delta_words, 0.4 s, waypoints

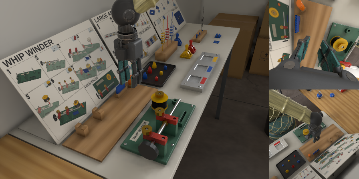R -36 417 708, 0 100 -1, 84 0 -55, 37. Camera 537, -3 55 84, 100 5 0

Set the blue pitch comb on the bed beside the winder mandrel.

R left 44 down 17 away 73 ccw 5
